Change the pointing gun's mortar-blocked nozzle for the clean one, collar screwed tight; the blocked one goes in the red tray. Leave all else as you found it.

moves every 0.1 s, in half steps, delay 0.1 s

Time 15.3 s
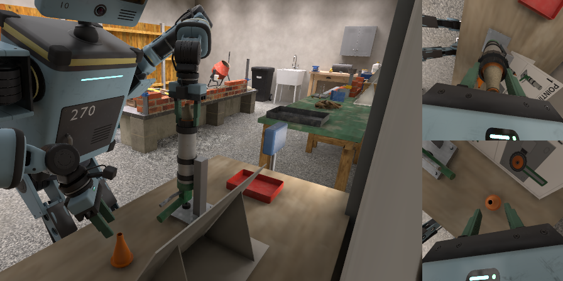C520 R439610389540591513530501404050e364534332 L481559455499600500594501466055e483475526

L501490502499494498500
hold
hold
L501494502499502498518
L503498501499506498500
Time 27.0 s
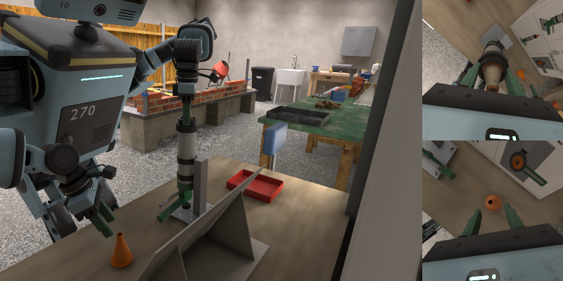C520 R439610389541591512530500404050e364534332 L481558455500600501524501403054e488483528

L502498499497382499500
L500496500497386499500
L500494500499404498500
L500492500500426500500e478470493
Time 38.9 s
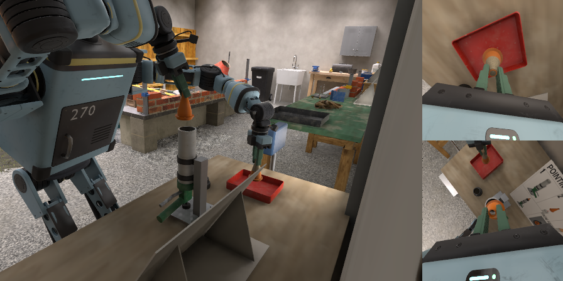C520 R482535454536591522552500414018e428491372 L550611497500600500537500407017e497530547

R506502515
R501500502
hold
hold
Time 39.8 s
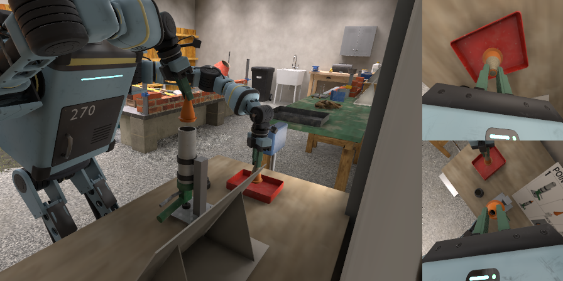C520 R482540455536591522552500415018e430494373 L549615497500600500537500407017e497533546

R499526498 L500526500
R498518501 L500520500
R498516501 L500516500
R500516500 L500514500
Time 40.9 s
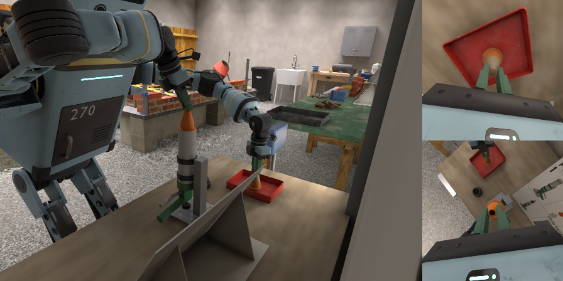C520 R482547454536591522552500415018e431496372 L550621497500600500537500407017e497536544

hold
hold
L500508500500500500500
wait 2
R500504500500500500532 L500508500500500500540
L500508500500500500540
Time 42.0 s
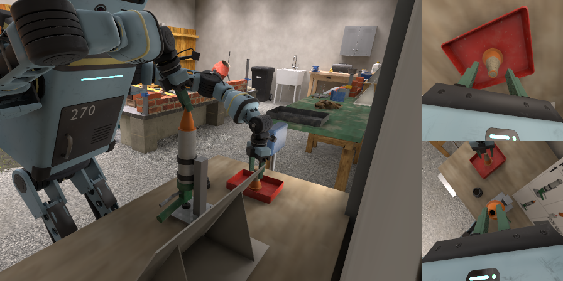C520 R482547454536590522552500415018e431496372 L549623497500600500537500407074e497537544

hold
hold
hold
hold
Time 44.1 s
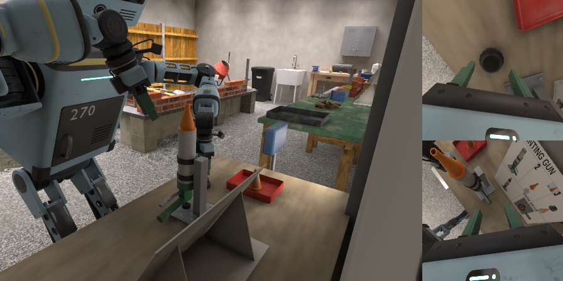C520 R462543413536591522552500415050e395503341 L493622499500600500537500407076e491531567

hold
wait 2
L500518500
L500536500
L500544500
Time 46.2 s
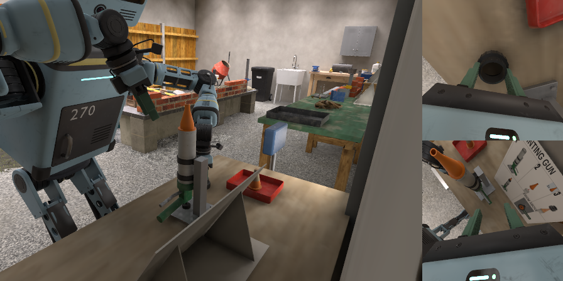C520 R462543413536591522552500415050e395502341 L493634498500600500537500407054e492538563

L500470500500496500500
L500446500500492500500
L500428500500488500500
L500412500500486500500
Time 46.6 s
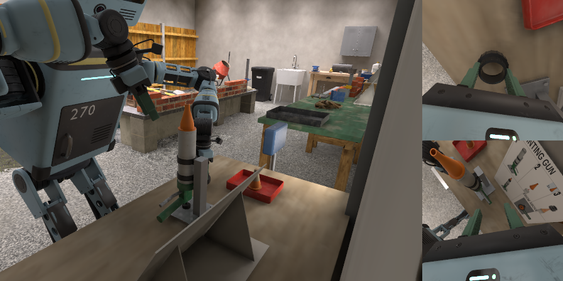C520 R462543413536591522552500415050e395502341 L493624499500600500542500409054e491533566

L501400497501484502500e493454522
L498398497501482502500e494450516
L499396496500482500500e493450515
L498396494500482500500
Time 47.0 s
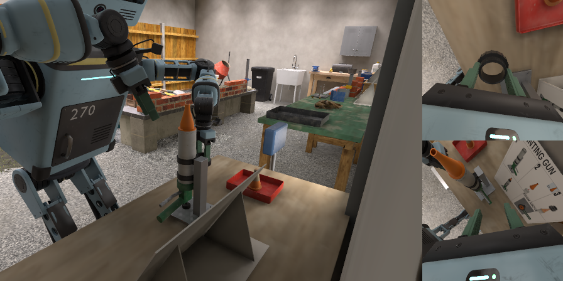C520 R462543413536591522552501415050e395503341 L493602498500600500553500415054e489523571

L498394494501482502500
L497396492501482502500
L496398488500482500500
L497398485500480500500e498454494
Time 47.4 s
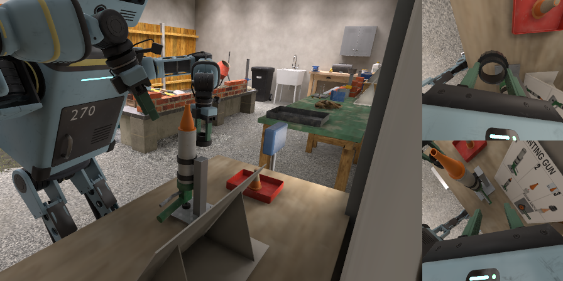C520 R462543413536591522552500415050e395503341 L493579496500600500565500424054e488514572

Re500500500 L496396483498480501500e496450488
L494398480499480503500e497448482
L493402476501480502500
L493400469500480500500
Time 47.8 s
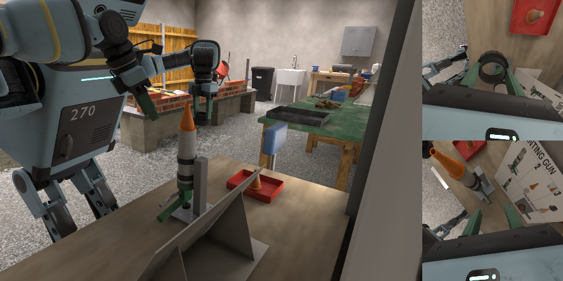C520 R462543413536591522552500415050e395503341 L492557492500600500575500434054e487503568

L489402464500478500500
L487408453500476500500
L484418443500476500500
L480434429500476500500
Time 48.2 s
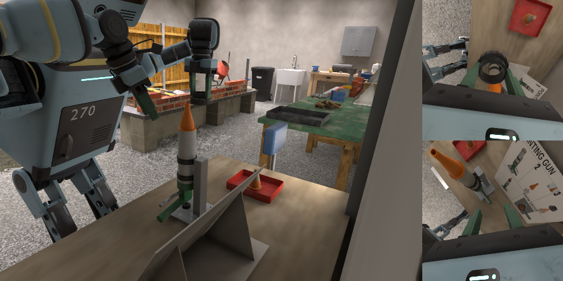C520 R462543413536591522552500415050e395503341 L489537482500600500586500449054e488493558

L478454416500478500500e502450418
L476472409498480501500e500458412
L476484412498482501500
L479492424498484501500
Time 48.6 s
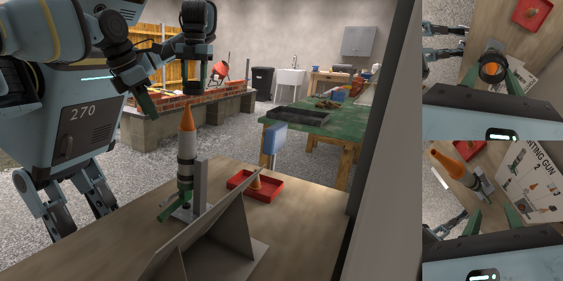C520 R462543413536591522552501415050e395503341 L484530464500600501593501462054e488484540

L482492439500488500500
R500500500 L490496461499492498500
hold
hold
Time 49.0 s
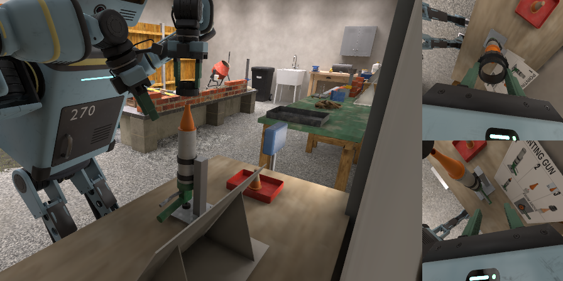C520 R462543413536591522552500415050e395503341 L482529455500600500595500469054e487482531

hold
L500500500
hold
hold
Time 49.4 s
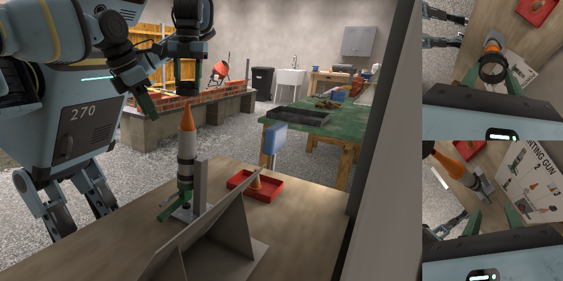C520 R462543413536591522552500415050e395503341 L482529455500600500595500469054e487482531

hold
L500522500
L500544500
L501556502
L501558502e508516502
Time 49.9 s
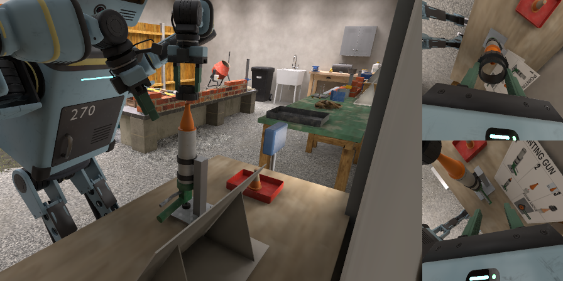C520 R462543413536591522552500415050e395503341 L482535455500600500595500469054e489485531

L500550500e504508499
L500536500e500500500
L500526500e499498498
L500524500e499498498
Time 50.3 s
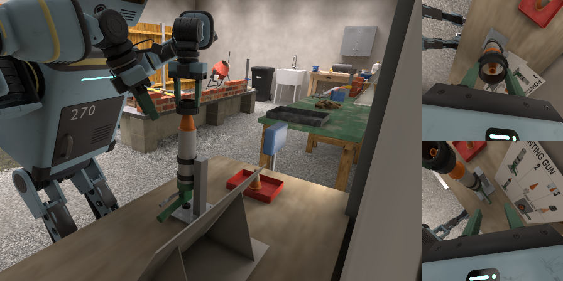C520 R462543413536591522552500415050e395503341 L482545455500600500595500469054e489486531

L500524500e499498498
L500524500e501500497
L500514500e501500497
hold
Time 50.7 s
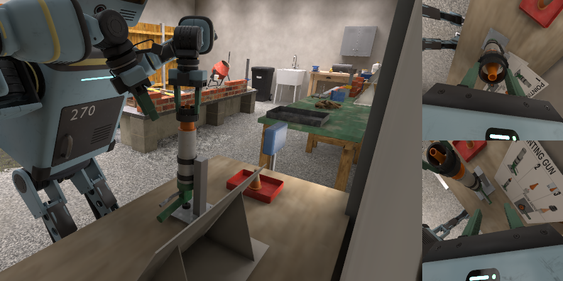C520 R462543413536591522552500415050e395502341 L482550455500600500595500469054e489485531

hold
hold
hold
L500514500e498498497
L499528498e497496492
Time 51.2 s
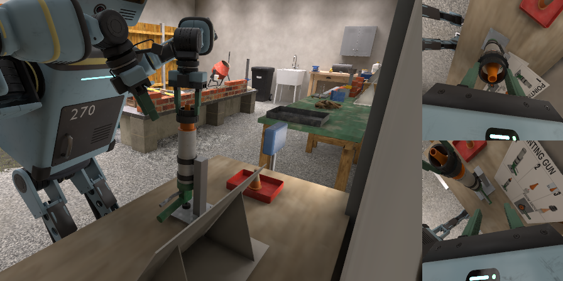C520 R462543413536591522552500415050e395503341 L482551455500600500595500469054e489485530

L499530498e499498496
L500522500e499498496
L500522500e499498496
L500518500e498496497
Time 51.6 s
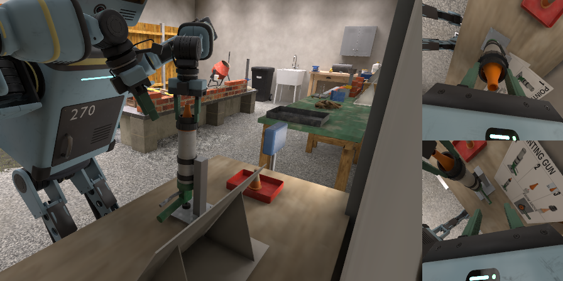C520 R462543413536591522552500415050e395503341 L482557455500600500595500469054e489485529

L500510500
hold
hold
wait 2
L500504500500528500500
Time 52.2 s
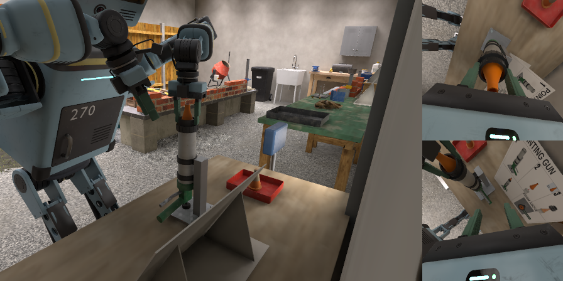C520 R462543413536591522552500415050e395503341 L482558455500600500595500469054e489484529

L500504500500560500500
L500504500500588500500
L500504500500608500500
L500504500500618500500e512526504
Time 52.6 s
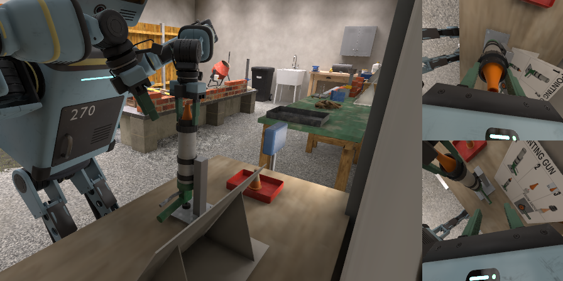C520 R462543413536591522552500415050e395503341 L481558455500600500569500428054e491489530

L501504502499620498500
L501504502499618498500
L501504502499618498500
L501504502499620498500e509524503
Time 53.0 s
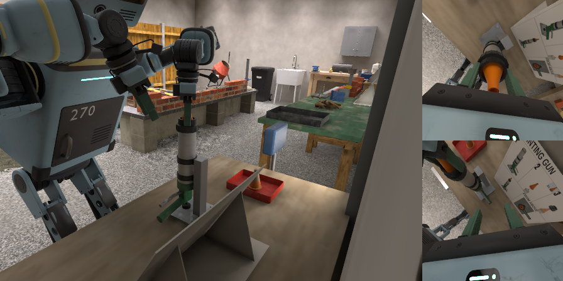C520 R462543413536591522552500415050e395503341 L481558455499600500489500401054e494495530

L501504502499620498500
L503504501499618498500
L503504501499618498500e507522500
L503504501499618498500
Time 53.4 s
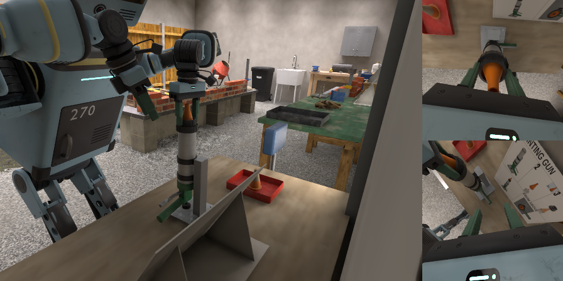C520 R462543413536591522552500415050e395503341 L481558455499600501416500445054e495499530

L503504501499618498500
L503504501499620498500
L503504501497620499500e505518504
L503504501497618499500
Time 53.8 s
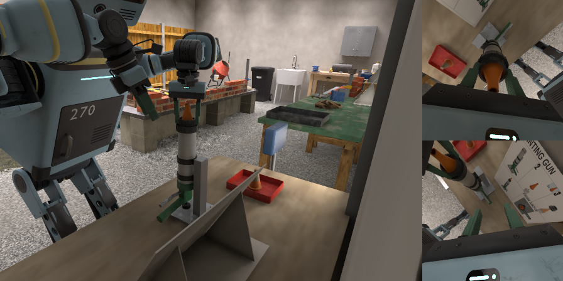C520 R462543413536591522552500415050e395503341 L482558455499600501405499530054e497504530

L503504501497618499500
L502504499497618499500
L502504499497618499500e504518502
L502506499497618499500
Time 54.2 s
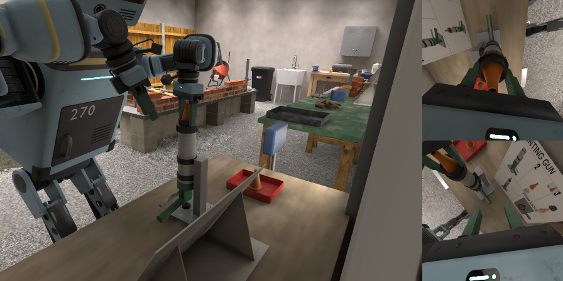C520 R462543413536591522552500415050e395503341 L482558455500600501462499592054e497508529

L502506499497620499500
L502506499497620499500e503516501
L502506499497620499500
L500506500497618499500
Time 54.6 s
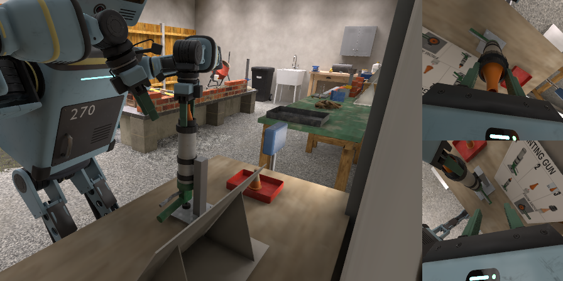C520 R462543413536591522552500415050e395503341 L482558455500600501547499589054e498510529

L500506500498616501500
L500506500498598501500
L500506500498576501500e501508502
L500504500498542501500
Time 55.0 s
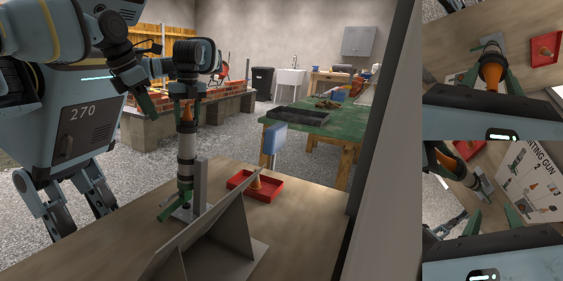C520 R462543413536591522552500415050e395503341 L482559455500600501595499531054e498513529

L500504500498516501500
hold
hold
L500502500498500501518
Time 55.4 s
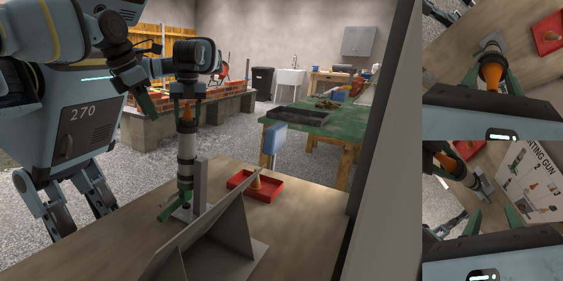C520 R462543413536591522552500415050e395503341 L482559455500600501598499519054e498513529

L501500502498496501500
L501498502498472501500
L500498500498442501500
L500500500500412500500
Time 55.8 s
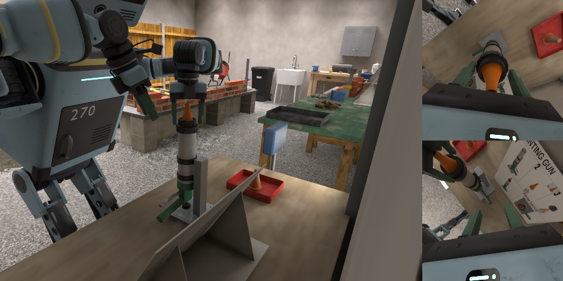C520 R462543413536591522552500415050e395503341 L482559455500600500594500533072e498513529

L500500500501392502500e497484499
L500500500501384502500
L500500500500384500500
L500500500500382500500e497482502
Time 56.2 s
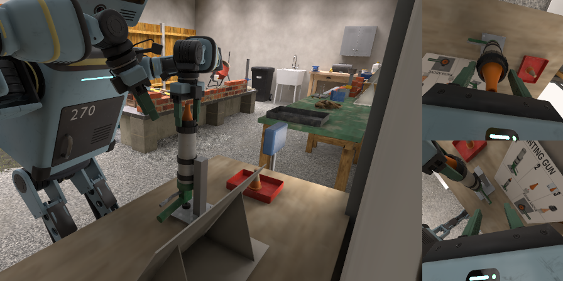C520 R462543413536591522552500415050e395503341 L482558455500600500542500591072e498510529

L500500500498382501500
L500500500498380501500
L500500500501380502500
L502498499501382502500e496478501
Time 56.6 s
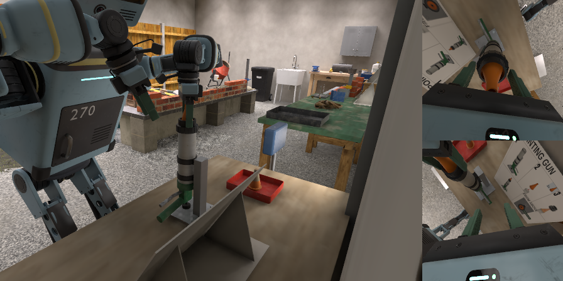C520 R462543413536591522552500415050e395503341 L482559455500600500457500590072e497507530

L500500500500382500500
L500500500500382500500
L500500500500382500500e494478502
L500500500500382500500
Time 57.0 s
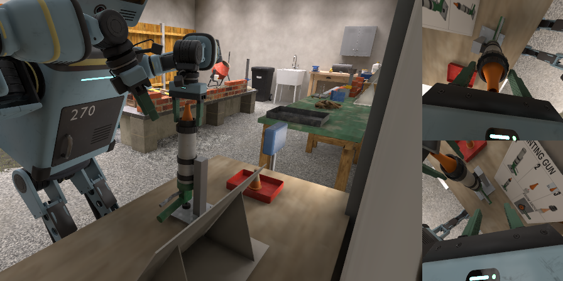C520 R462543413536591522552500415050e395503341 L482559455500600500403499524072e496502530

L500500500500382500500
L499500498498382501500
L500500500498382501500e492476498
L500500500500382500500
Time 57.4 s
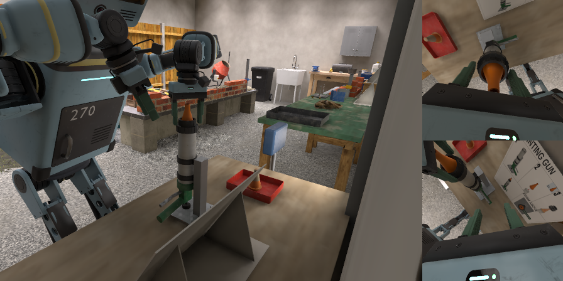C520 R462543413536591522552500415050e395503341 L482559455500600500420500440072e495498530

L500500500500384500500
L500500500501402502500
L500500500500426500500
L500500500500458500500
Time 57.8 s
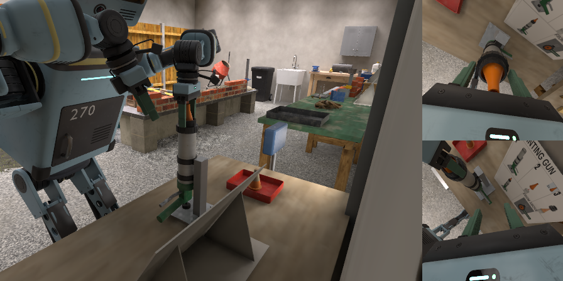C520 R462543413536591522552500415050e395503341 L482559455500600500485500401072e494494530

hold
hold
hold
L500500500500500500473
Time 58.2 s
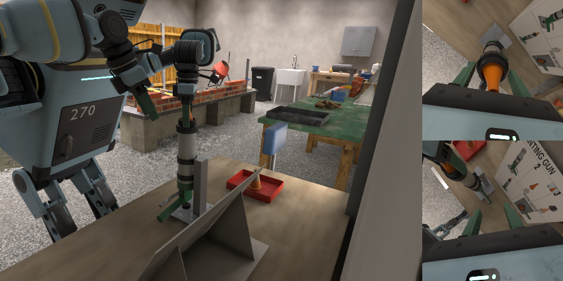C520 R462543413536591522552500415050e395503341 L482559455500600500497500400072e493494530

hold
hold
hold
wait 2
L500500500500516500500e498496501
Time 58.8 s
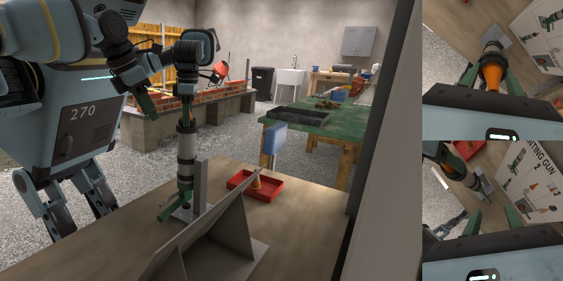C520 R462543413536591522552500415050e395503341 L482559455500600500497500400055e493494530

L500500500500544500500
L500500500500574500500
L500500500500598500500
L500500500499612498500
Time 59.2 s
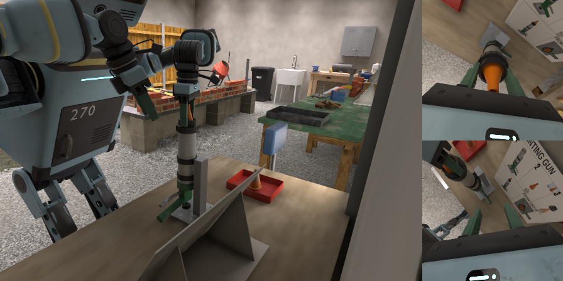C520 R462543413536591522552500415050e395503341 L482559455500600500458500409055e494497530

L500500500499616498500e506516501
L500500500499618498500
L501500502499618498500
L501500502499620498500
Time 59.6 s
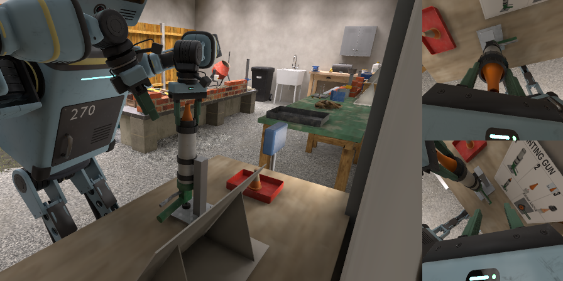C520 R462543413536591522552500415050e395502341 L482559455500600500404500473055e496501530

L501500502499620498500e504518499
L501500502499618498500
L501500502499620498500
L501500502499620498500e503516498
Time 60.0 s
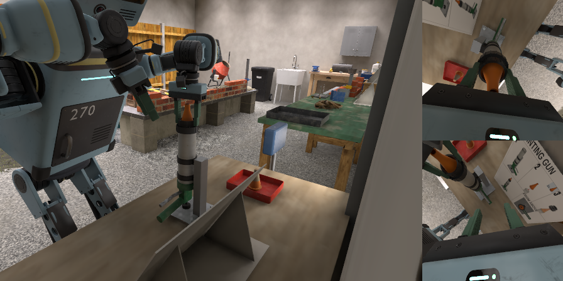C520 R462543413536591522552500415050e395503341 L481559455499600500418499558055e497506530

L503500501499618498500
L503500501499618498500
L503500501499620498500e503512501
L503500501499618498500
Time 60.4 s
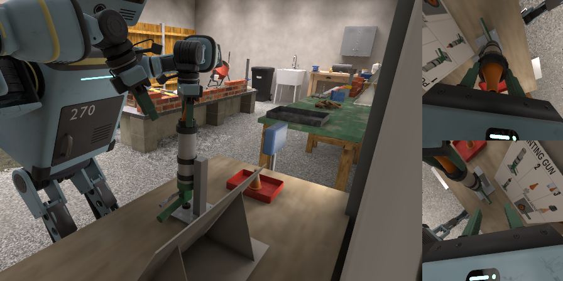C520 R462543413536591522552500415050e395503341 L481559455499600501493499600055e498509529

L503500501497618499500
L503500501497618499500
L503500501497618499500e502514503
L502500499497608499500
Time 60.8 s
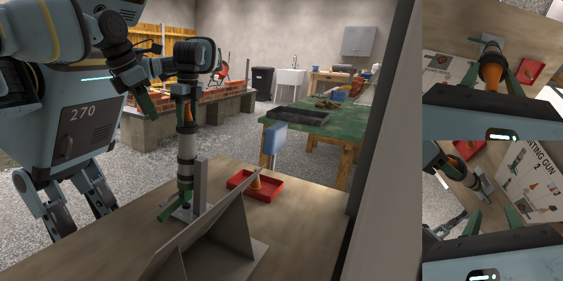C520 R462543413536591522552500415050e395503341 L481559455500600501572499569055e498512529

L502500499497588499500
L502500499497558499500
L502500499498526501500
L502500499498506501500
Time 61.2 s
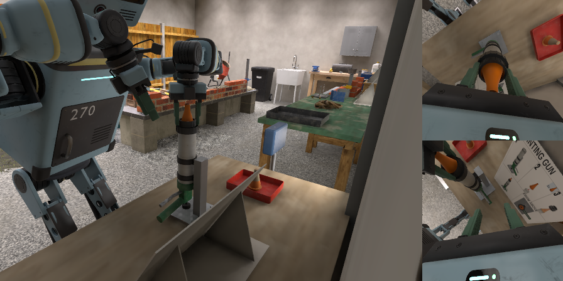C520 R462543413536591522552500415050e395503341 L482559455500600501598500520055e499514529

hold
hold
L502500499498500501517
hold
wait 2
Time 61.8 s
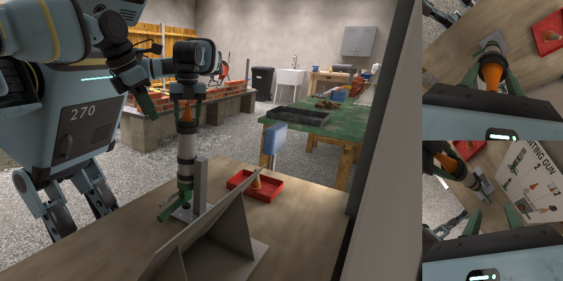C520 R462543413536591522552500415050e395503341 L482559455500600501598500518055e499514529

hold
hold
hold
hold
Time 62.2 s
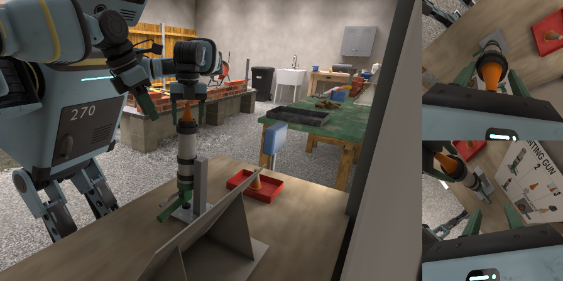C520 R462543413536591522552500415050e395503341 L482559455500600500598500518072e499514529

L498500501500484500500e498490501
L500500500500456500500
L500500500500426500500
L500500500500402500500
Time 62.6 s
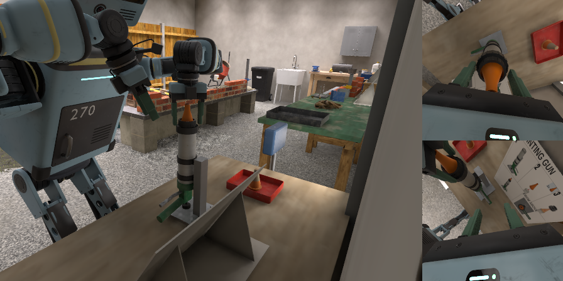C520 R462543413536591522552500415050e395503341 L482559455500600500588500547072e498513529

L500500500500388500500e498484504
L500500500498382501500
L500500500498380501500
L500500500501382502500e498484504
